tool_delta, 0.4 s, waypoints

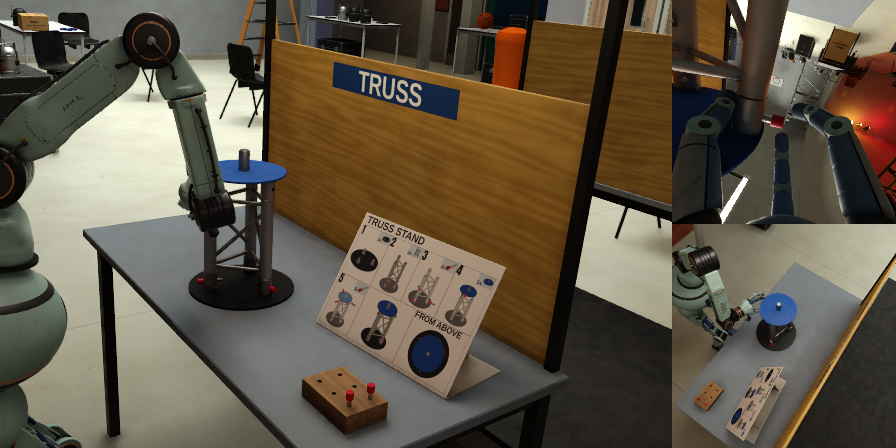R -306 479 1597, -35 6 94, -92 -24 -32, 60, tips 0 -69 152, 24 5 150, -19 7 149. Base. Camera 1484, 2 33 94, 100 -6 0

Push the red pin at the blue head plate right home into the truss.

R500502501499500500503t500477491i487498496m508497497 B500500500
